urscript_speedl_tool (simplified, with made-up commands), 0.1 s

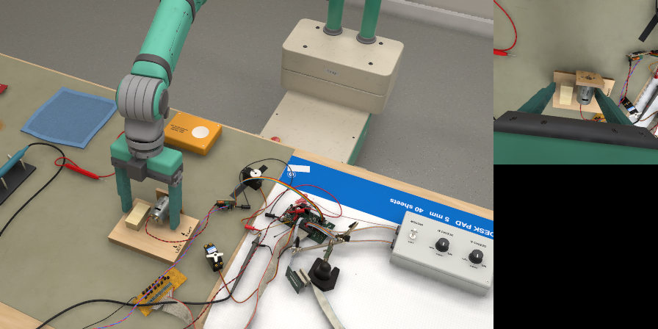R -197 877 674, -6 99 -15, 92 0 -39, 100. Camera 912, 0 74 68, 100 0 0

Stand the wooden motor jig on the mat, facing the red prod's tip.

speedl(in_tool([-0.005, 0.030, -0.003, 0.00, 0.00, -0.02]), a=5)
rq_move(136)
